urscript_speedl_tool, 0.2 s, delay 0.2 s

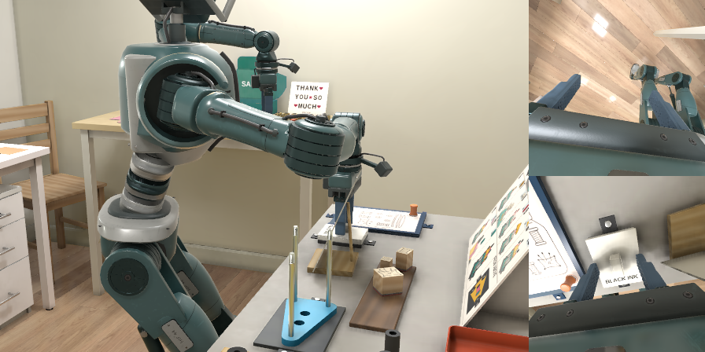R 169 435 1251, 0 100 0, -34 0 -94, 60. L 7 288 1815, 0 100 0, 8 0 -100, 110. Base. Camera 473, 0 25 97, 100 0 0

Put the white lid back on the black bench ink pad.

speedl(in_tool([-0.002, -0.005, -0.099, 0.00, 0.00, 0.00]), a=5) # right
rq_move(116) # right
speedl(in_tool([0.000, 0.000, 0.000, 0.00, 0.00, 0.00]), a=5) # left
rq_move(0) # left
set_base([0.000, 0.000, 0.00])
